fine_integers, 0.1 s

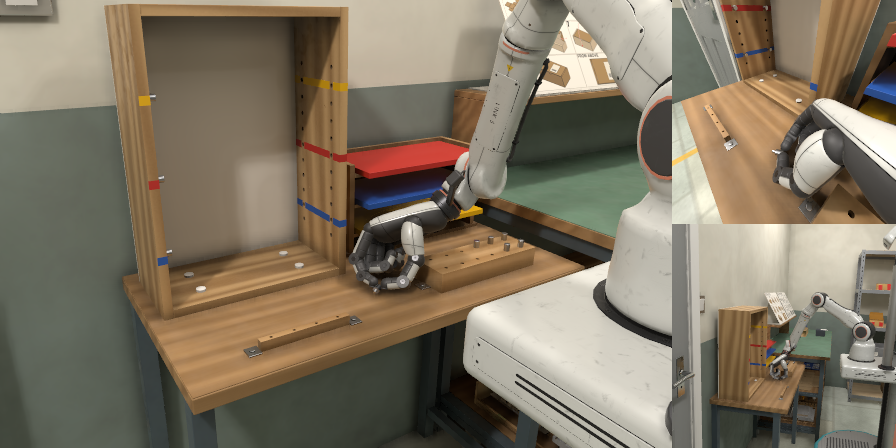R 575 7 7, -31 50 -81, 86 52 -1, 0, tips 24 52 155, 26 78 157, 9 62 96, -14 58 85, -31 57 77. Base. Camera -181 561 480, 80 -49 -35, -52 -85 0
57486,719,686,-12622,-22336,-3987,0,2403,5181,15474,2602,7804,15682,923,6187,9631,-1441,5773,8547,-3067,5702,7742,0,0,0

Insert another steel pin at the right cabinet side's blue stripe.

57566,707,1200,-12623,-22334,-3986,42,2429,5458,15363,2624,7601,15553,908,6186,9643,-1470,5810,8507,-3008,5691,7738,-4,-8,0
